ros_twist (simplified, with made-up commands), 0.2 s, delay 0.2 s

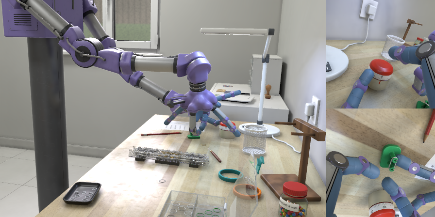R 730 -133 770, 7 25 -97, 27 93 26, 12, tips 0 -16 163, 146 0 157, 0 16 163, -146 0 157. L 796 -21 830, 75 -66 6, -35 -31 88, 45, tips 0 32 179, 146 0 158, 0 -32 179, -150 0 153. Camera 840 -1340 1130, -21 95 -22, 98 22 2

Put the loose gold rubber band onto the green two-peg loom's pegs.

right_twist: {linear: {x: 0.020, y: -0.112, z: 0.008}, angular: {x: -0.43, y: 0.15, z: -0.39}}
right_gripper: {position: 0.013}
right_thumb: {thumb_x: 0.000, thumb_y: 0.000, thumb_z: 0.000}
right_index: {index_x: 0.000, index_y: 0.000, index_z: 0.000}
right_middle: {middle_x: 0.000, middle_y: 0.000, middle_z: 0.000}
right_ring: {ring_x: 0.000, ring_y: 0.000, ring_z: 0.000}
left_twist: {linear: {x: 0.000, y: 0.000, z: 0.000}, angular: {x: 0.00, y: 0.00, z: 0.00}}
left_gripper: {position: 0.045}
left_thumb: {thumb_x: 0.000, thumb_y: 0.000, thumb_z: 0.000}
left_index: {index_x: 0.000, index_y: 0.000, index_z: 0.000}
left_middle: {middle_x: 0.000, middle_y: 0.000, middle_z: 0.000}
left_ring: {ring_x: 0.000, ring_y: 0.000, ring_z: 0.000}
